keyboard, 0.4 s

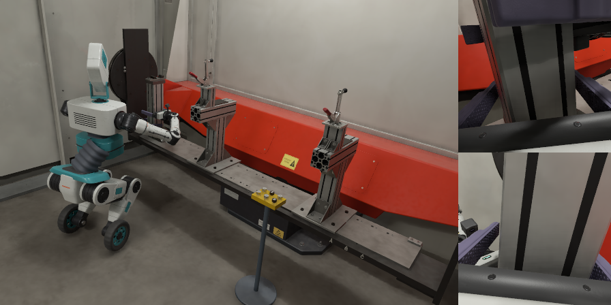R -557 818 2549, -84 -1 54, 54 0 84, 128. L -482 910 2540, 93 -3 36, 36 0 -93, 128. Base. Camera 1043, 3 41 91, 100 -7 0

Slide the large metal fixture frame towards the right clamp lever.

R> a2 s3 L> a3 s3
